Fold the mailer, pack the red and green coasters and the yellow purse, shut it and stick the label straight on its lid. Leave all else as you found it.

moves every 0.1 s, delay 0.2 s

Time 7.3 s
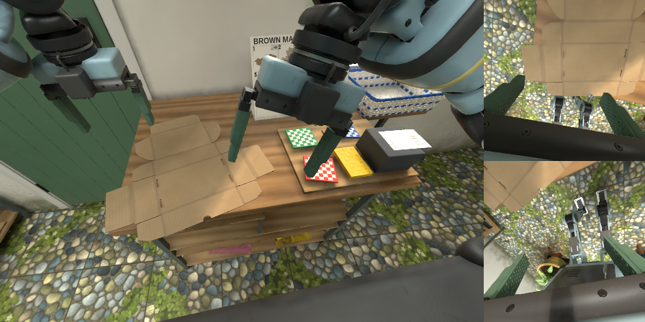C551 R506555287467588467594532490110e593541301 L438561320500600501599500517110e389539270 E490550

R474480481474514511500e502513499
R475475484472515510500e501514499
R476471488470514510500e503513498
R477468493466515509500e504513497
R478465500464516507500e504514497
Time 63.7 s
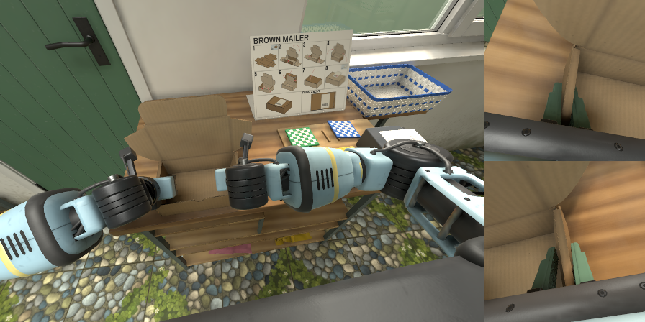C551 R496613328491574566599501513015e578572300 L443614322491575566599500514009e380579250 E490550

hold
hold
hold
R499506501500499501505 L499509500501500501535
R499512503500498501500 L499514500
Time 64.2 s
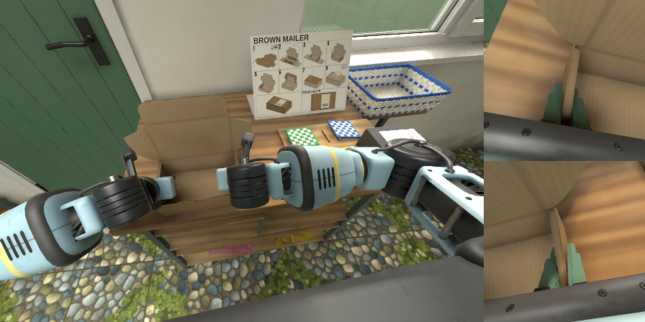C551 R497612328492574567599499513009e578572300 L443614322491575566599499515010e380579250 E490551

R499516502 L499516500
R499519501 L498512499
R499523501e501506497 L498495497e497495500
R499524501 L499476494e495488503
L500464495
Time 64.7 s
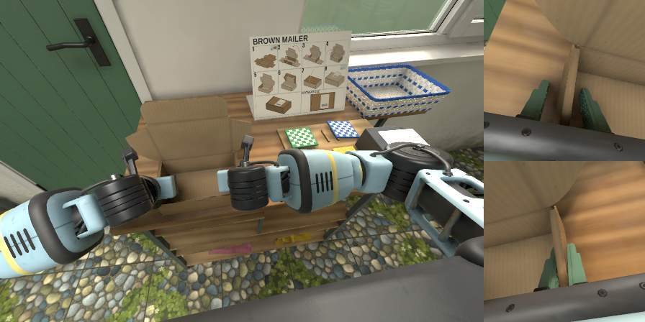C551 R496615329491574567599499515010e578573300 L443614321491576564599500515044e380579251 E490551

R499520502 L498466495502502500500
R499513502 L486471495503512499500
R499506502 L474475494506522498500
R499505502 L467477494508528497500e456474434
L465479495508531498500e463475429
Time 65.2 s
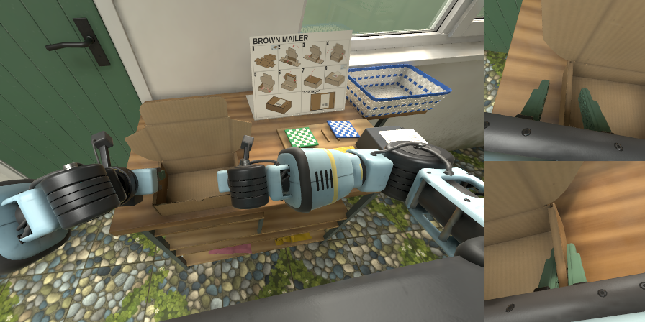C551 R497616328491575565599499515009e578573300 L438596317503571570600498498044e369569242 E490551

L470484506508528498500e478477450
L476489521507523498500e490485477
L479491531506520498500
L481493538506518498500
L487495541506517498500
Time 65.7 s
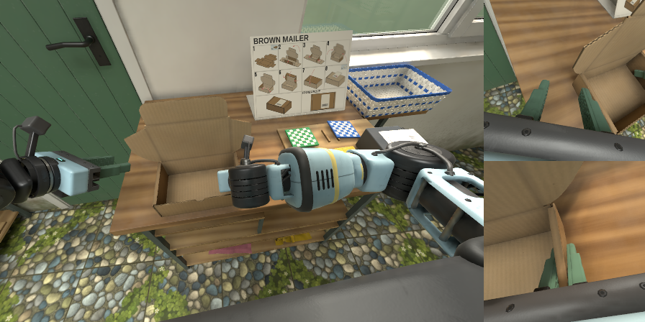C551 R496616328490575565599499515009e579573300 L423588323540562568587498451044e359559222 E490550

L503499533504511499500
L519504519501505500500
R500504502502500501500 L523504499
L518502484
L513501480
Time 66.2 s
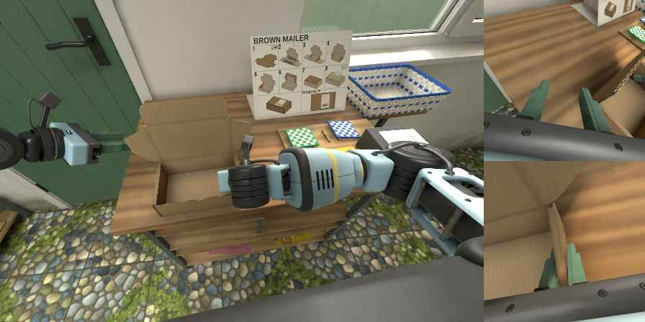C551 R496616328490575565599500515009e579573299 L426588335552558563577500437044e363563232 E490551

L511501484500501500500
L513501490500506500500
L515501495500513500500
L516501498500521500500
L516501501500528500500e511506523
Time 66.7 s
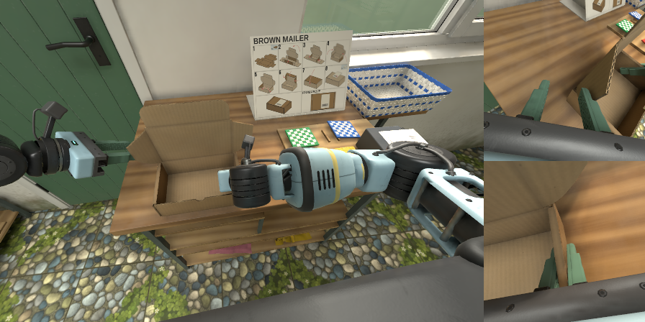C551 R497616328490575565599500515009e579573300 L433588328559558556568501427044e362563230 E490550

L521501503500531499500e517509533
L525501505500532499500e524510541
L527501506500527500500
L526499506501521500500
L523500506500512500500
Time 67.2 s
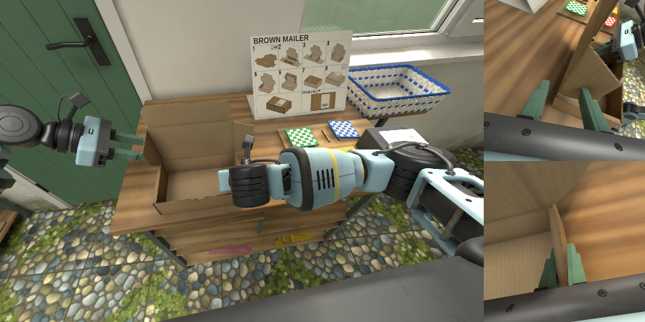C551 R497616328490575565599500514009e579573299 L443588330579558521526500403044e372567247 E490550

L521500507
L517501506
L513501505
L507501504
hold
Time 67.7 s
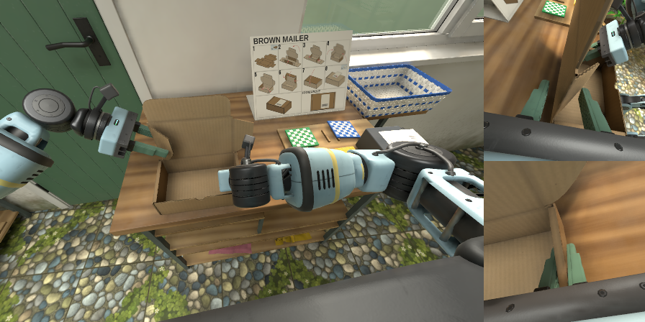C551 R497616328490575565599500515009e579573299 L453588332581558512515500401044e379569255 E490550

hold
R499503501502499500535 L503500503500503500460
R499502501 L507501504500506500460
R500503501502500500500 L508501503500506499465
R500501501 L506501501500505500500
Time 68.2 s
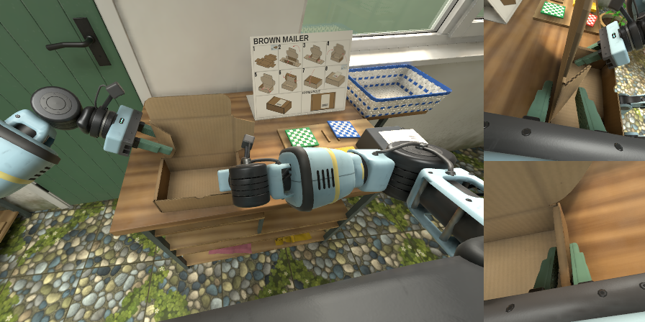C551 R496615328490575565599500515032e579573299 L454588333581558509511500401021e382569258 E490550

R500491498 L504500500500503500500
R501479494 L504501499
R501469492e498485506
R503468493501498500500
R516469497503488502500
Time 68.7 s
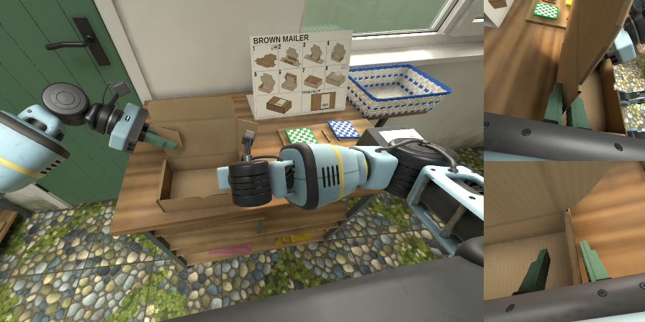C551 R497607326490574566599500515044e579569301 L456588333582557505506500400008e383569260 E490550

R530473501506477503500
R538476504508470505500e583488467
R538478507508469505500e583494454
R530483521508471504500e564490457
R518487540507474504500
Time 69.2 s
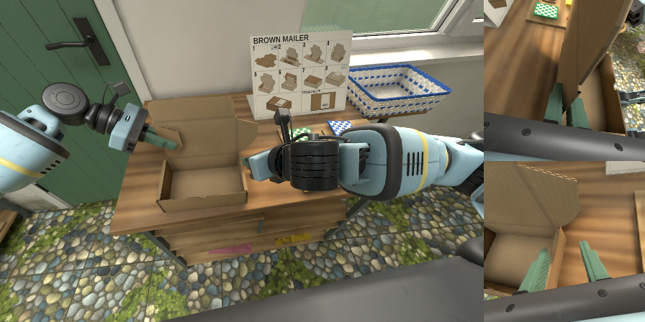C551 R512593327458567562584502554044e611562288 L456588333582558505506500400008e383569260 E490550

R509490549506478504500
R503492549505482504500
R492496537504488503500
R479501519
R477504497501498500500
